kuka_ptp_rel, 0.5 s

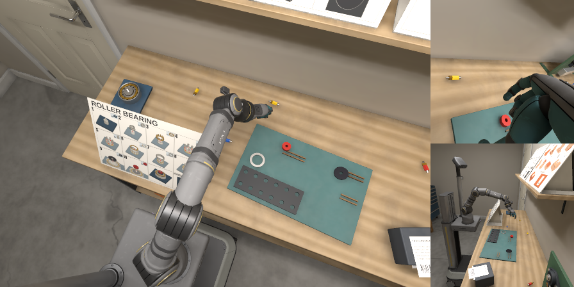R joints 31 26 32 84 -49 53 79, 588 -124 1053, 12 7 -99, 53 -85 0, 43, tips 13 1 100, 13 77 100, 5 37 63. Torso joints 545. Base. Camera 166 -181 1871, 32 17 -93, 35 -93 -5

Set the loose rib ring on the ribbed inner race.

PTP_REL {A1 7.86, A2 -4.03, A3 0.47, A4 6.28, A5 4.37, A6 -7.61, A7 -6.71}
GRIP(42.8)
SET_base({forward 0.0, left 0.3, turn_left 0.00})
